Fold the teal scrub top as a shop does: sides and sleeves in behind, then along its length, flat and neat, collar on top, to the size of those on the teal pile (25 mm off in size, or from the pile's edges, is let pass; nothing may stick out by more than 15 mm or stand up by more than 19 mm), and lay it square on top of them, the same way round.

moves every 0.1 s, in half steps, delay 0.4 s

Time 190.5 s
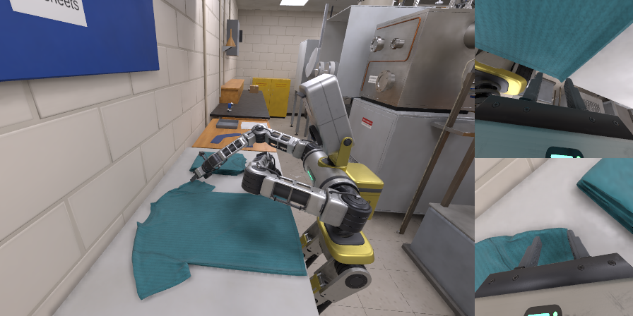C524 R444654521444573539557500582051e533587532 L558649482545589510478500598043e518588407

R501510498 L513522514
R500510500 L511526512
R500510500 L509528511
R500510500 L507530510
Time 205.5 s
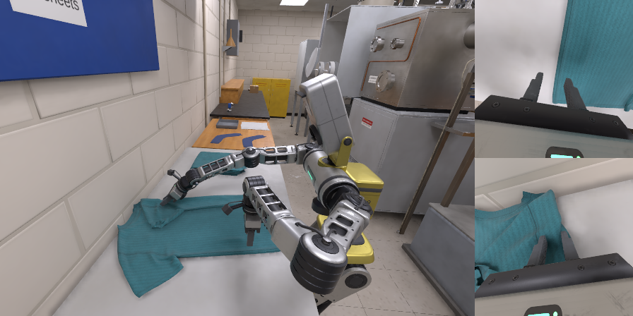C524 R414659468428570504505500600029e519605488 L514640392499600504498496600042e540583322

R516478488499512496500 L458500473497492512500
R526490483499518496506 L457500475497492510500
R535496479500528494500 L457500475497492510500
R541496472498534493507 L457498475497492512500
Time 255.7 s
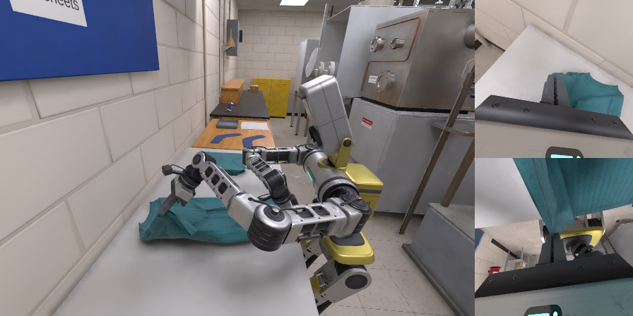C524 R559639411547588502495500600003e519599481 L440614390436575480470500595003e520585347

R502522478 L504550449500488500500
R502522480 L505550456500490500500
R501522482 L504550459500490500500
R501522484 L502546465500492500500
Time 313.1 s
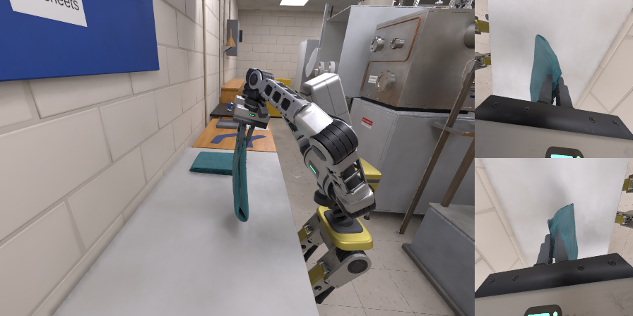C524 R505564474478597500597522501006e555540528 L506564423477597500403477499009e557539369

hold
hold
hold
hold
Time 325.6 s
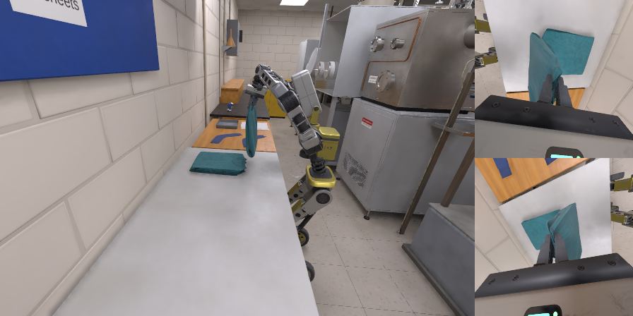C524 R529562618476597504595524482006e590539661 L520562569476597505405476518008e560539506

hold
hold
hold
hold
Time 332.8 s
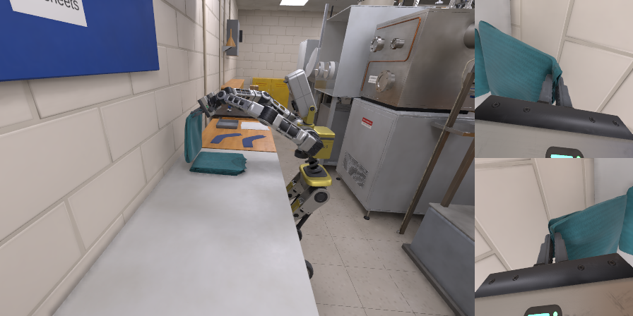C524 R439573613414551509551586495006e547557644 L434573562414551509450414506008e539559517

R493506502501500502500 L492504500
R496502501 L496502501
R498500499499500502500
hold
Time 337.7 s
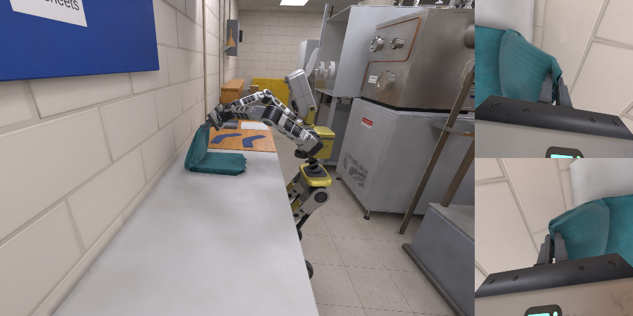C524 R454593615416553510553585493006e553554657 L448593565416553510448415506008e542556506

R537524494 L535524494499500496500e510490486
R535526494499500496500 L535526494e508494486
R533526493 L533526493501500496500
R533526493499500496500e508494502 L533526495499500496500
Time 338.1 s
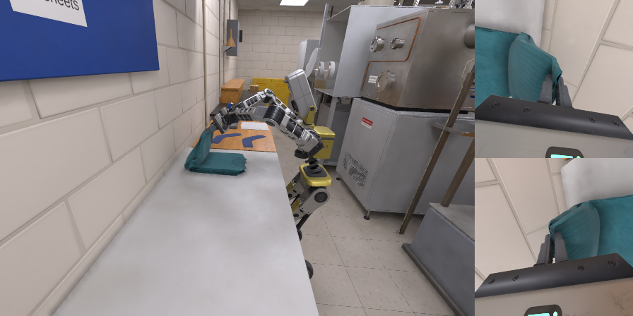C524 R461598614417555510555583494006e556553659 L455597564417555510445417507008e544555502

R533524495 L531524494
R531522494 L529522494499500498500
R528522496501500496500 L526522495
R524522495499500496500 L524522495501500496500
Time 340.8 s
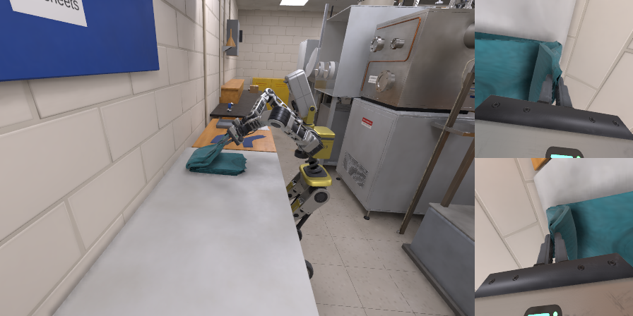C524 R486615609422562510561579492006e558553663 L479615559422561510439421508008e549554493

R521516498 L520514495
R522516496 L522518496
R520518497 L520518497
R520520497501500502500 L520520497
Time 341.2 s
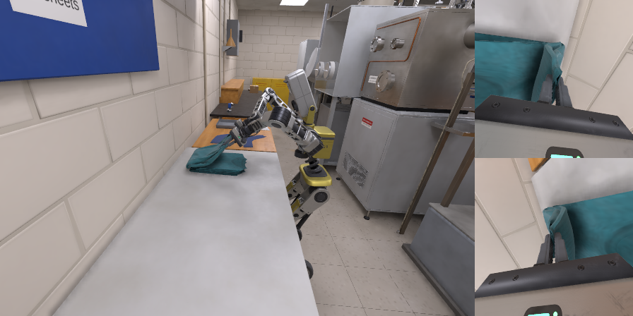C524 R490617609422562510561579492006e559552663 L483617559422561510439421508008e549554492

R520522497 L520522497499500502500
R518522497 L518522497
R517524499 L518522497
R517524499 L518522497
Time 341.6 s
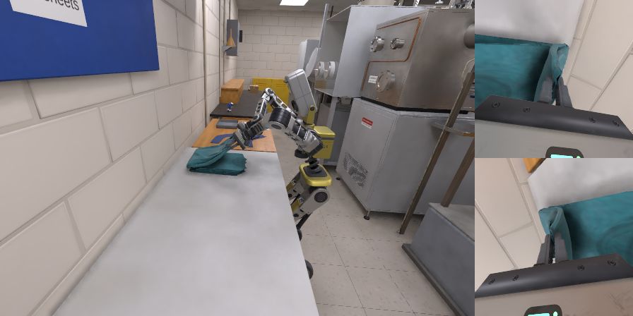C524 R494621608422561510561579492006e558553663 L488621558422561510439421508008e549555490

R518522497499500502500e491504489 L517524499501500502500e494506505
R516522496 L517524499
R515522498 L515522498499500502500
R513522498501500502500 L513520498
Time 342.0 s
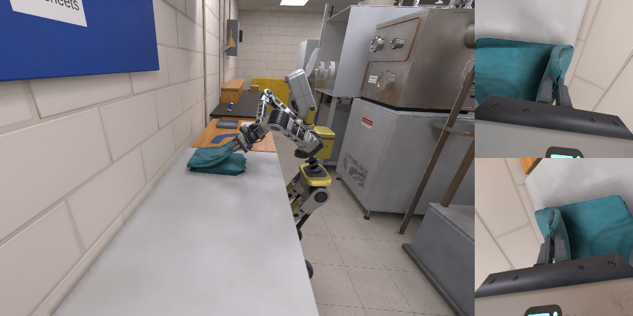C524 R498626608421561510560580493006e556554662 L492626557421561510440420508008e547557490

R511520497 L511520497499500502500
R511518497 L511518497
R511518499499500502500 L511518499
R510518501 L509516498501500502500
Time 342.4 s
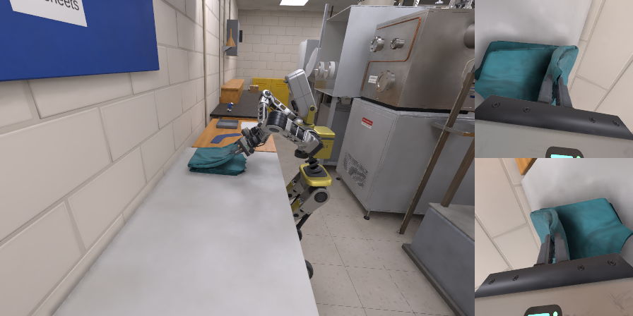C524 R501630607420560510559580492006e554556660 L495630557420559510441420507008e546559491

R508516500 L507516498
R507514498 L507516498
R505512497501500502500 L507512498
R504508499 L504508499499500502500
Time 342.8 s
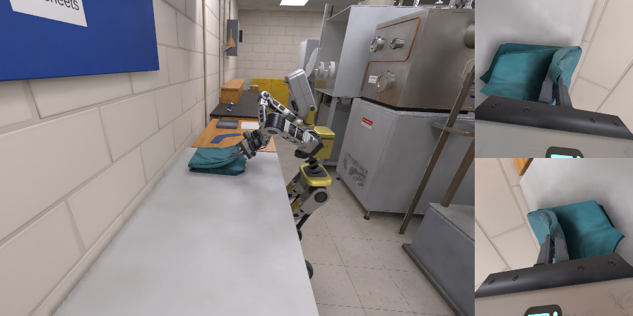C524 R503634607419558510558581493006e551558658 L497634557420559510442419508008e544562491

R502504501
hold
hold
hold
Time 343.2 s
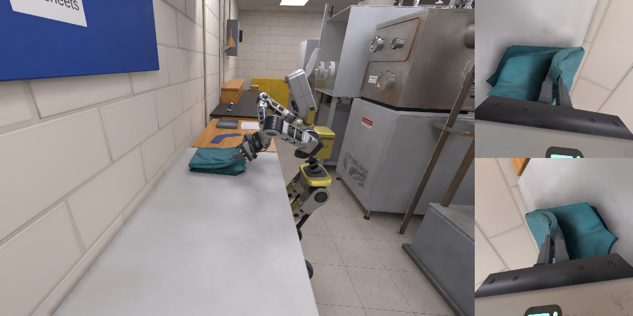C524 R505638606419558510557582493006e549560657 L499638556419558511443418507008e543564492

R502502501 L502502499
R502504501 L502506499
R504508499 L502510499
R504512499 L504510499
R504514501e495504490 L506512500499498502500
R504512501499500502500 L506512502
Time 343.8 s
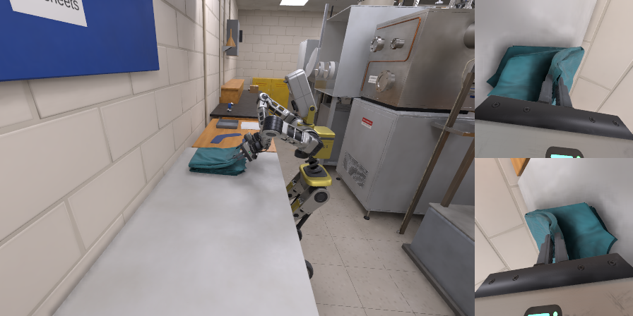C524 R505638607419557510557582493006e549561657 L499638556419557511443418507008e542565492

R504512499 L506514502
R506514500 L504514499
R504514501501500502500 L504514499499500502500
R504514501 L506514500e493506510
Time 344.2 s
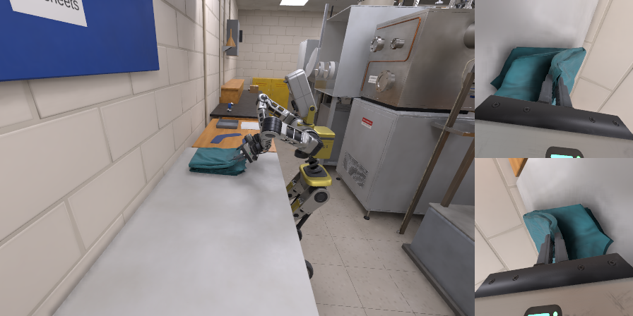C524 R506640606419557510557582493006e548562656 L499640556418557511444418507008e541566493

R504514501 L506514500501500502500e493508508
R504512501499498502500 L506512500
R504512501 L504512499
R502510501 L504510501499498502500
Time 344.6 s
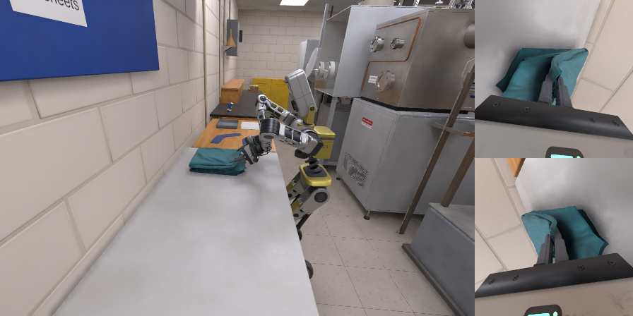C524 R507643607418556510556583493006e546564654 L501643556418556510444417507008e539569494

R502508501 L502508501
hold
R502502501
hold
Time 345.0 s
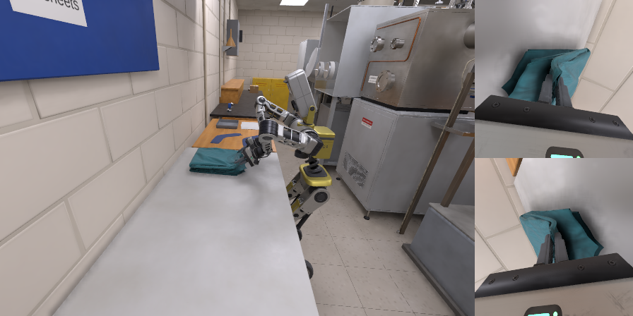C524 R508646607417555509555584494006e544567653 L502646556417555510445417507008e538571495

hold
hold
R498498499501500502510 L500500500500500500507
R496494499501500502520 L498498499500500500517
R496492501500500500500 L496494501
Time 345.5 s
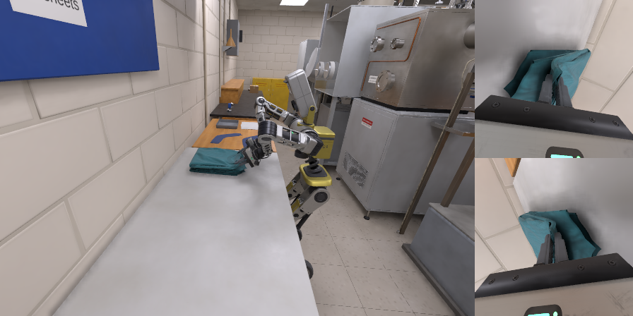C524 R508647607417555509555584494006e544567653 L502647556416554509446416506008e537572496

R493490502500500500510 L496490501500500500510
R494490500500500500500 L496490501
R496490499500500500506 L496490501500500500506
R498490499499500498500 L498490501501500498500
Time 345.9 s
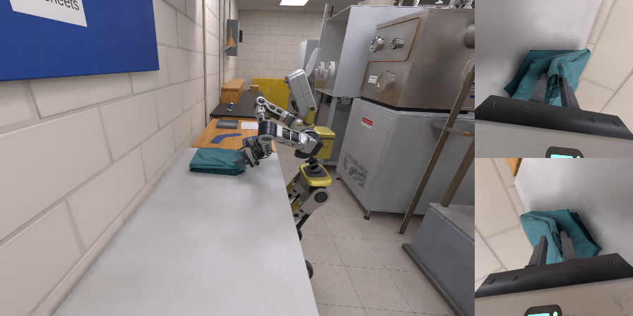C524 R507647607416554510554584494026e544567653 L502647556417554509446416506025e537572496

R502492501499500496500 L500492500499500496500
R508496500500500494500 L506496500500500494500
R513500500498500491500 L513498498500500492500
R517500499499500489500 L520500497499500489500
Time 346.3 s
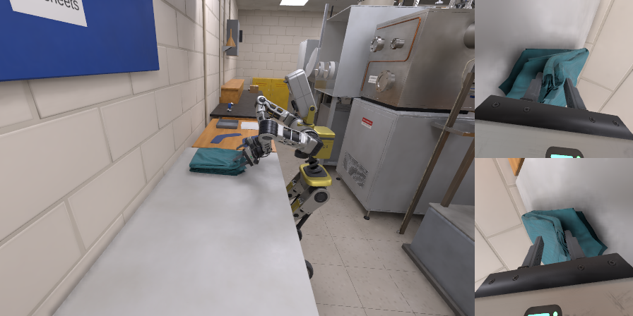C524 R506645607417554509554584494042e545566654 L501645557417554510446416506041e538570496

R523500498500500487500 L523500498498500487500
R526502497498500485500e510486503 L525502499498500485500e508482500
R526502497498500485500 L525500499498500485500
R526500497498500487500 L526500497498500487500
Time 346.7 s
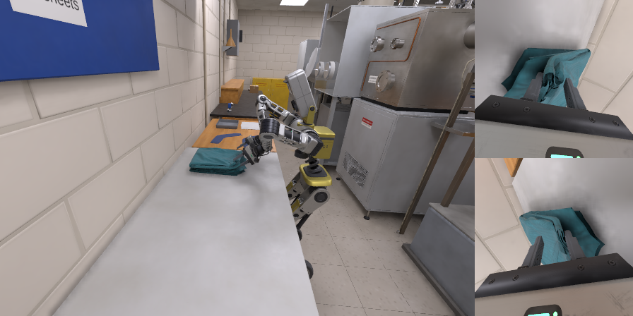C524 R508644607420559509559581493042e547564656 L503644556420559509442419506041e539569494

R526498497498500487500 L526498497498500487500
R523494498498500485500 L524494497498500487500
R523488498500500485500 L521488498498500485500
R521480500498500485500 L520482497499500483500
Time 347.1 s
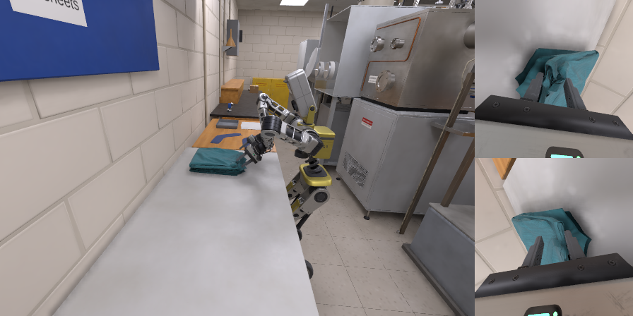C524 R514644606426567508567574493042e548561657 L508644556426567508433426508041e541565494

R517474499499500483500 L517474499499500483500
R511466499499500481500 L513464500499500483500
R507458498497500480500 L509460498497500480500e533466487
R504458499497500482500 L504458499497500482500
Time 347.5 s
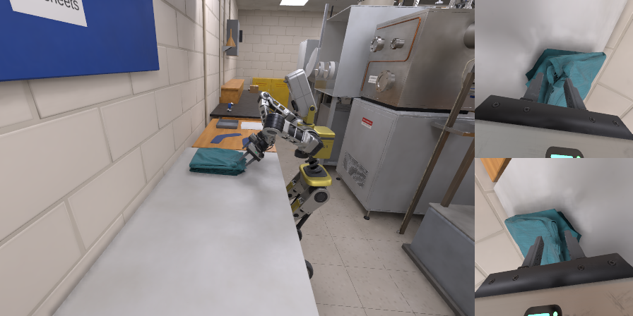C524 R519642606434575508574567492042e551559659 L513642555434575507426433509041e544562492

R502462501498500487500e529480515 L501460502498500485500
R500470500499500489500e521484508 L500470500499500489500
R500478500 L500480500500500494500
R500490500 L500490500
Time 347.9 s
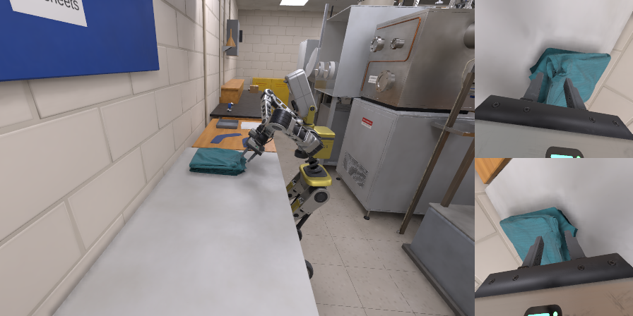C524 R521636606443582506582557491042e558554664 L516636555443582506419443509041e549556488

L500496500
hold
R500500500
R499498502499500498500 L498500499
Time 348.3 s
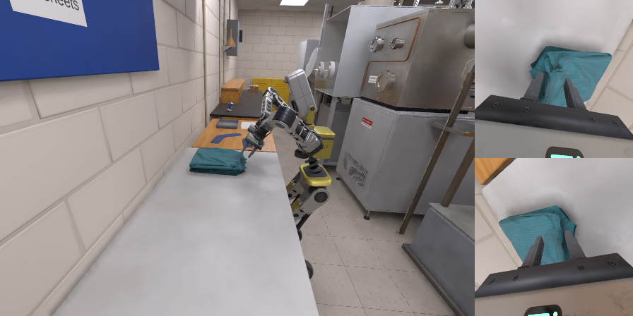C524 R522628606450586506586550490042e562551667 L516629555450587506414450510041e553553487

R493492504495498496500 L492492500503500497500
R485486508488496497503 L485482500508502494504
R477478516483494495500 L477472502513506491500
R471470521477492493505 L470462502517506490500
R469468522475490493500 L466458501518506489500
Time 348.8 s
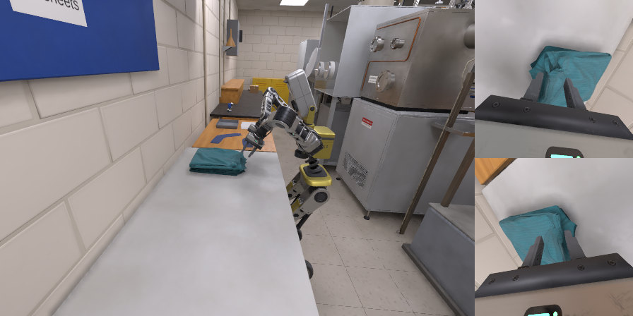C524 R522628606450587505586550490042e562551667 L516628555450587506414450510041e553553486

R469468522474490495500 L466460501518506489504
R467468520476490495500 L468462501518506489500
R469468520477490493504 L468460501517506490500
R469468520477490493500 L469460499517506490500
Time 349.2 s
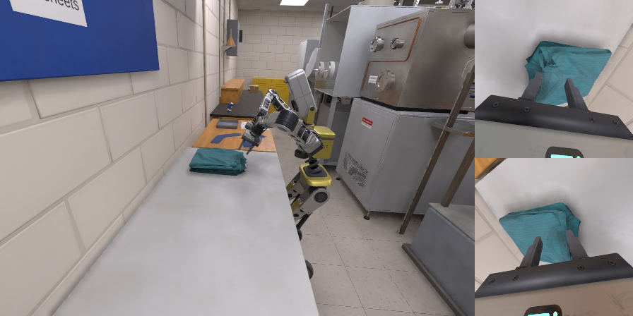C524 R517624609454588493588545488047e567556678 L511623555456588515412454508045e555556480

R469466520476490495500 L469460499515506490504
R471466521477492493500 L470460502515506490500e494510498
R471468521477492493504 L470462502516506488500e493508502
R471468521477490493500 L471462500516506488500e491510504
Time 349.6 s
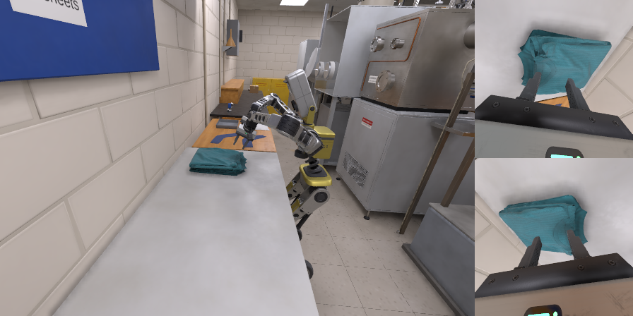C524 R511618613458588476591540487051e573565688 L505615556463589527409460507049e556560475

R472468519477490493500 L471462500515506490504e488510507
R474468519479492494500 L470462502515506492500
R474468519478492496504 L472464502517506490500
R474470519478492496500 L473464500515506490500
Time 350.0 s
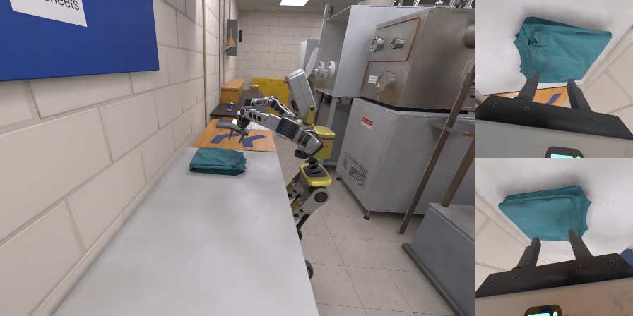C524 R504609618466583456594532487055e574571692 L498605556473587540406468507053e555563475

R474472517479492494500 L473466498515506492500
R479476515483494495500 L479470500512504493500
R485482510488496497500 L484480499508502494503
R493490504 L491488502
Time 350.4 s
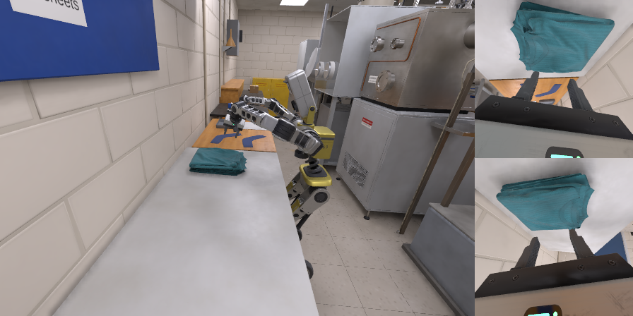C524 R498602622473576440596526489059e573574692 L492597556482583552404474508057e551565477

R498496501498498499500
L500500500502500501500
hold
L500502500500500500500
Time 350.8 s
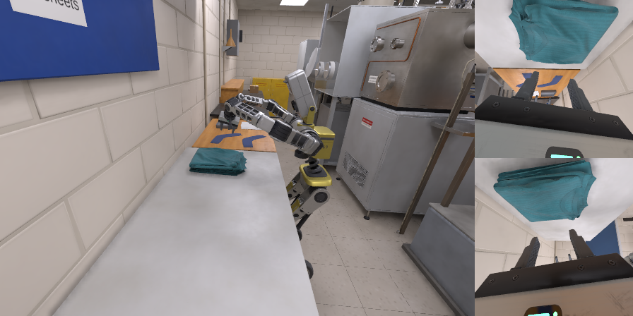C524 R494598625478569431597521490059e570576691 L487591556488580559403478509058e548566480

L500500500
hold
hold
R506506495505502504500 L506506500497500503500
